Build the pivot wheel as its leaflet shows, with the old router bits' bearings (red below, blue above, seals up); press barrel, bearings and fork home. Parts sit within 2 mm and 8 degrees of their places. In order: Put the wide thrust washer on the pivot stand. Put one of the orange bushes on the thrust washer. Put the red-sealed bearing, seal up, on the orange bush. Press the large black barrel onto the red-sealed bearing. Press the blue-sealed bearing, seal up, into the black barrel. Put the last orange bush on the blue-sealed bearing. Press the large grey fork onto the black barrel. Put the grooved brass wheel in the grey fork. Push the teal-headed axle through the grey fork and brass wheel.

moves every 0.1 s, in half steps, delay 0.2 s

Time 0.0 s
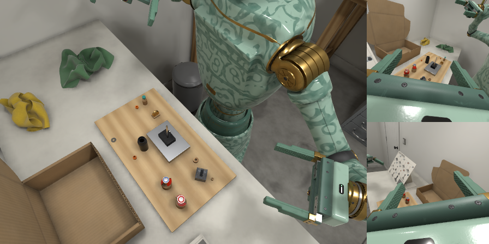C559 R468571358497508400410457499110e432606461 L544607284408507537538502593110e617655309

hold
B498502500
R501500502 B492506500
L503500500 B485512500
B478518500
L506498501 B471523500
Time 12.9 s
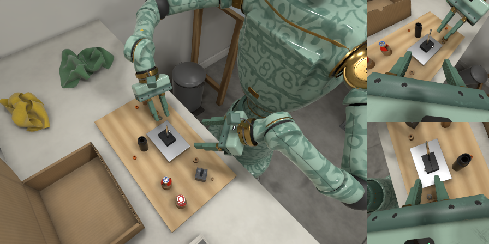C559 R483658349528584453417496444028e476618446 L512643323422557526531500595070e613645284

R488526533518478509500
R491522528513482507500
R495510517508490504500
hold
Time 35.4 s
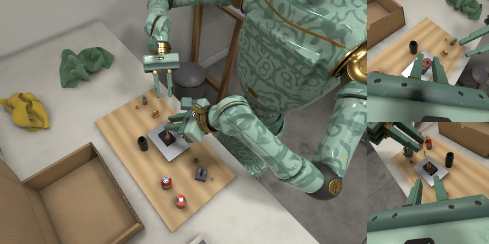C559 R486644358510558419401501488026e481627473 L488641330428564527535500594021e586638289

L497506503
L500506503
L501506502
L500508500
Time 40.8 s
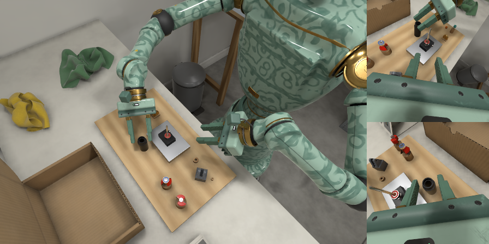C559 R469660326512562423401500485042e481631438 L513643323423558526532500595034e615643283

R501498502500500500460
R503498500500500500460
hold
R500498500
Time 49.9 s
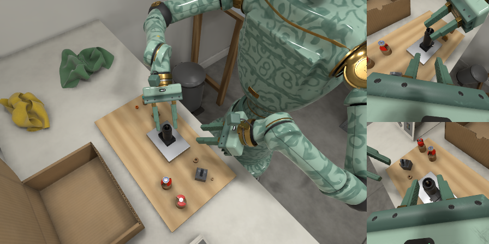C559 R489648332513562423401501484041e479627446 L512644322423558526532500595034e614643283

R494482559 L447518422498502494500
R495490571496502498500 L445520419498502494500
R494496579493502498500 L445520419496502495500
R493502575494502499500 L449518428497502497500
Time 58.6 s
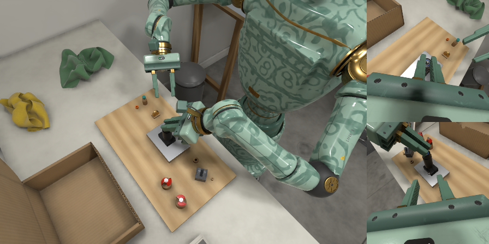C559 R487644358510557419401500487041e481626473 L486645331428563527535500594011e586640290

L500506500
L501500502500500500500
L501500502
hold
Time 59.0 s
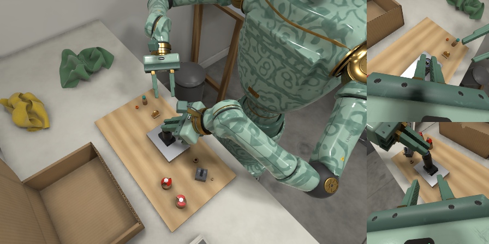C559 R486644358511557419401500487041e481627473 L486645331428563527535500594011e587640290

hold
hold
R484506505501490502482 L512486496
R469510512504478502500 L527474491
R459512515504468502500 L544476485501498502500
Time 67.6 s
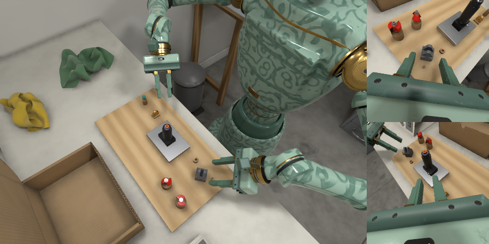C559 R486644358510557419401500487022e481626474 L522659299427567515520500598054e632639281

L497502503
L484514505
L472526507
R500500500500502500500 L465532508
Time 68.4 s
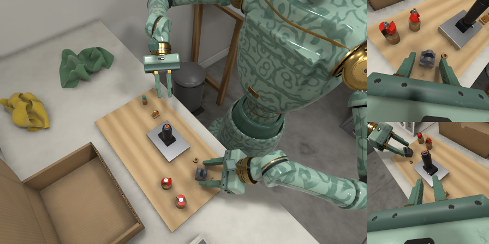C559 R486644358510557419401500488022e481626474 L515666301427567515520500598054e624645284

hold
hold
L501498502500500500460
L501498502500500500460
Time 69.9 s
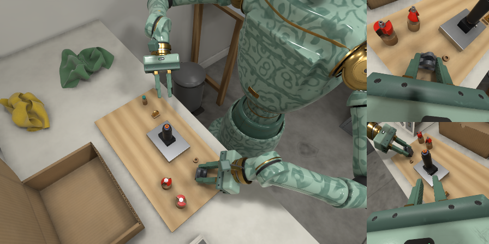C559 R486644358510557419401500488022e481626474 L513667301428567516521500598034e623645284

L475452530500530500500
L471450534500536500500
L469448535500538500500
L471448534500536500500
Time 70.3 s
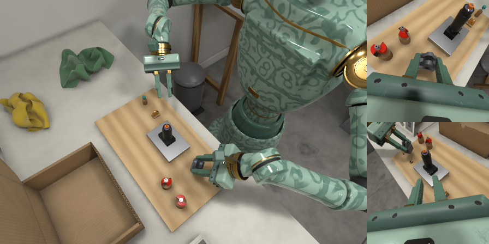C559 R486644358510557419401500488022e481626474 L508656307432567530540500592034e614640282

L471448534500536500500
L471448534498536501500
L472450533498536501500
L477456529500532500500
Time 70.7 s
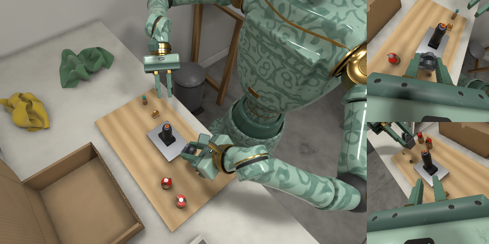C559 R486644358510557419401500488022e481626474 L502645314443567547563500577034e600634281

L482464525500526500500
L489478514500516500500
hold
hold
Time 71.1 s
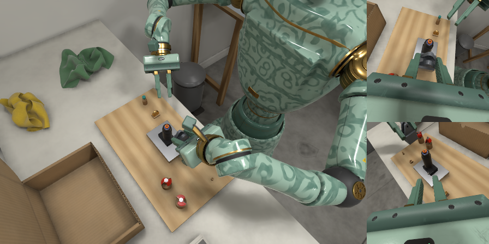C559 R486644358510557419401500488022e481626474 L497638319453567557577500564034e590627283

L502498499
hold
hold
L488498517
L475498533
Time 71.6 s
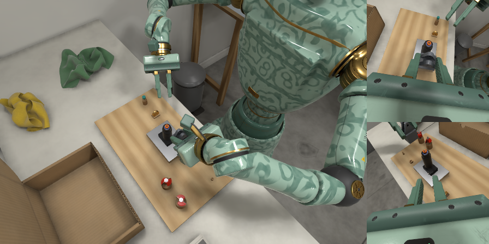C559 R486644358510557419401500488022e481626474 L497638319453567557577500564034e590627283

L467498542
L467500542
L470500537498498501500
L475498530
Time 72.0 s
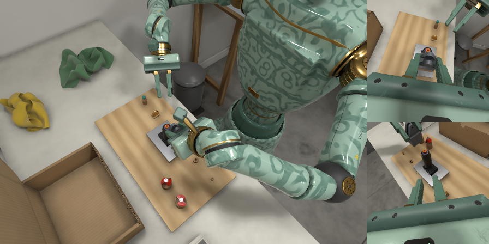C559 R486644358510557419401500488022e481626474 L492638326453567557577500563034e583627287

L484500521
L493504513e490510510
L498512507
L501516502
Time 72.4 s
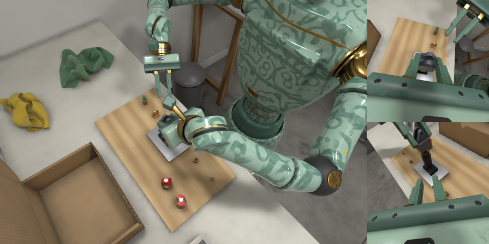C559 R486644358510557419401500488022e481626474 L487638331453568556577500564034e579628289

L502510499
hold
hold
L501500502
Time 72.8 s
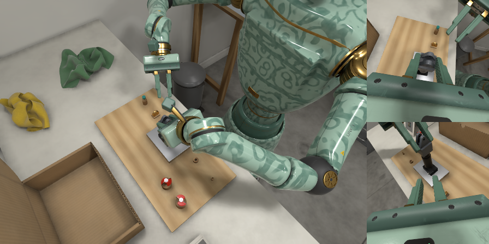C559 R486644358510557419401500488022e481626474 L487641331453568556577500564034e579629290

hold
L501502502
L501504502
L501506502
L500506500
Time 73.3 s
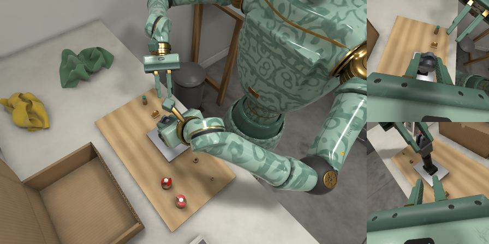C559 R486644358510557419401500488022e481626474 L487641332453568556577500564034e579630290

L502506499
L501506502
hold
L501500502
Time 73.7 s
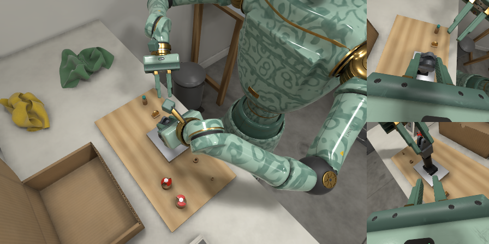C559 R486644358510557419401500488022e481626474 L487643331452568556577500564034e579630290

hold
hold
L503504500
L500512500
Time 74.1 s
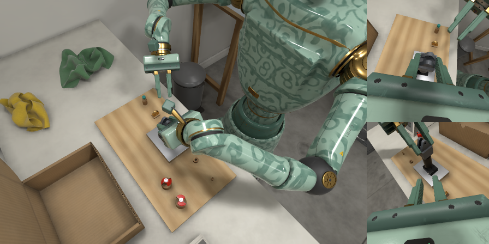C559 R486644358510557419401500488022e481626474 L487643332453568556577500564034e579630290

L500514500502500499500
L500512500500500497500
L500516500
L500522500499500496500
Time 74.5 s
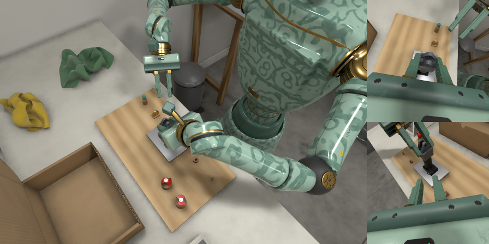C559 R487644358510557419401500488022e481626474 L487645332453567557577500564034e580631290

L499526498498500494500
L497530500
hold
hold
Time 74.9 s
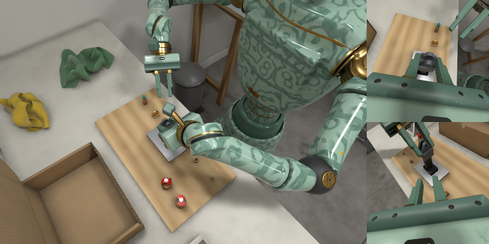C559 R487644358510557419401500488022e481626474 L487645332453567557577499564034e579631291

L499524498
L500516500497500497500
L500510500497500500500
L500504500
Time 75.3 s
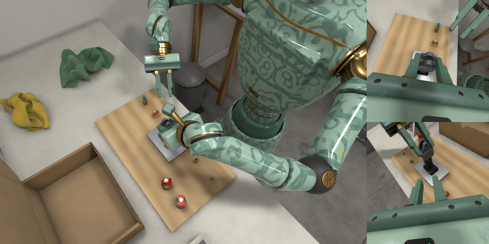C559 R487644358510557419401500488022e481626474 L487645332453567557577499564034e580631290

L500502500
R500498500
hold
hold
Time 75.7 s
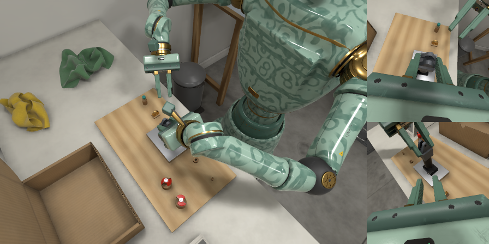C559 R486644358510557419401500488022e481626474 L487645332453567557577500564034e580631290

L500500500
L500498500500498500500
L500494500
L502492499
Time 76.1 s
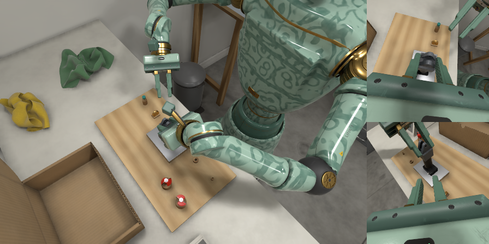C559 R486644358510557419401500488022e481626474 L487645332453568557577500564034e580631290

hold
hold
hold
L501502502
L501504502
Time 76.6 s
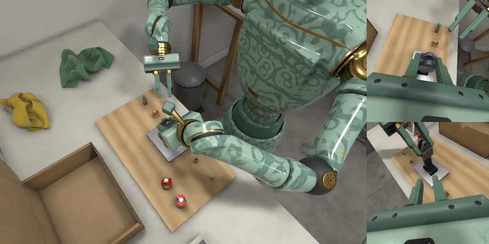C559 R486644358510557419401500488022e481626474 L487644331453567557576500564034e580631290

L501504502
L500504500
hold
hold
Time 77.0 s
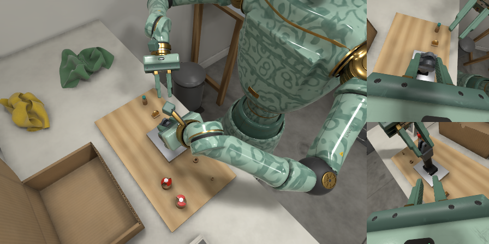C559 R486644358510557419401500488022e481626474 L487645332453567557577500564034e580631290

hold
L500502500500500500517
hold
hold
L501500502
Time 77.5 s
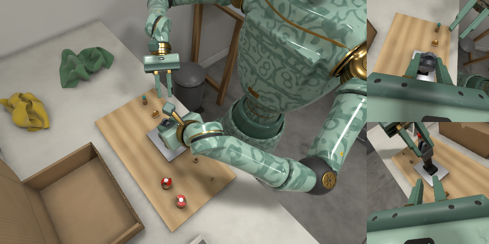C559 R486644358510557419401500488022e481626474 L487645331453567557577500564048e580631290

R497504503503494500522 L511494491
R490516503507486502500 L526486471
R485526504509478505500 L537482463501498502500
R481532505513470507500 L542486466501490502500
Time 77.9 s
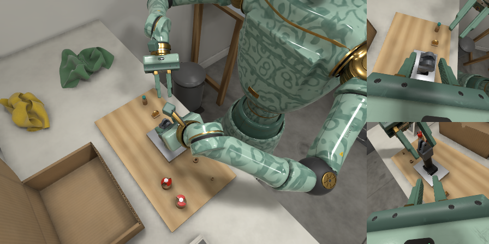C559 R486645358513559420401500485044e481626473 L488645330452567557577500564051e582631288

R478534508516466507500 L542492479503480503500
R476536509515466506500 L541498490504472505500
R476536509513468507500 L542500497505466506500
R476536509513468507500 L543500499505464506500e565536494
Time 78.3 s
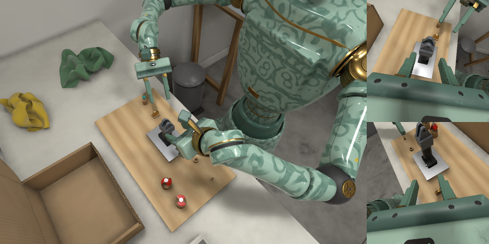C559 R481652360527567431407499463044e479624467 L497642324445566552569501572051e594634284

R479532509513468507500 L544502498506464508500e562532497
R481528508512472506500 L544502498506466508500e560526498
R487518506509480505500 L540500499505468506500
R495506504 L536500500504472505500
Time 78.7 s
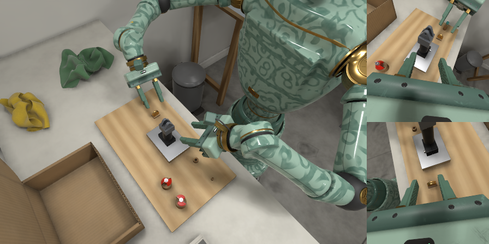C559 R476660362539574445418500442044e477623459 L506643323430561537548501588051e608640282

R500502503 L526500500504480505500
L511500501
L503500500500498500500
hold
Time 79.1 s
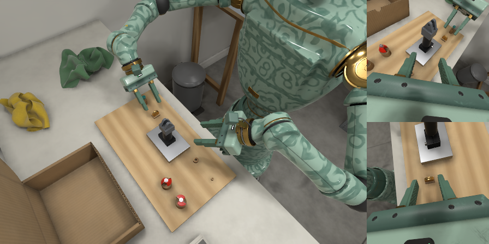C559 R475661362541576450422500437044e477622458 L512643323422557526531500595051e614643283

hold
R508514494
R511528486
R513532484
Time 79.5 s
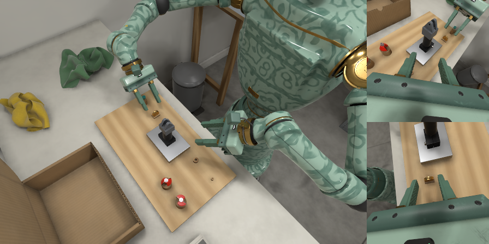C559 R475662362540576450422500437044e477622457 L512643323422557526531500595051e614642283

R511528488500498500500
R509520492
R506514495
hold
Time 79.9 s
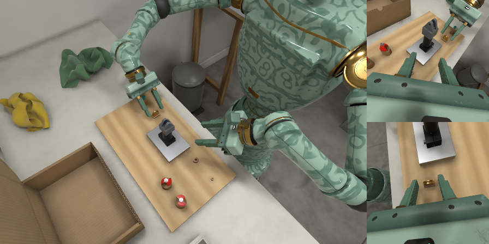C559 R477668359541576450423500436044e478626455 L512643323422557526531500595051e614643283

R500502500
hold
R500498500500500500475
hold
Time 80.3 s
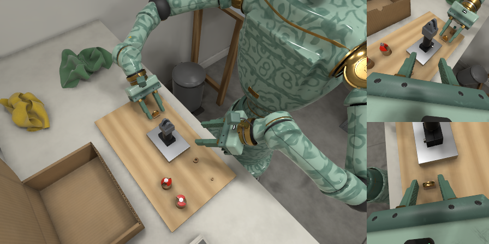C559 R478670358541576450423500436044e478626454 L512643323422557526531500595051e614642283

hold
hold
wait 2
R502480499
R505460493
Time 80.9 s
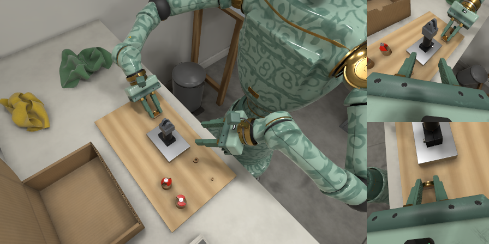C559 R478670358541576450423500436025e478626454 L512643323422557526531500595051e614643283

R511440478
R515430462
R518422452
R518420449
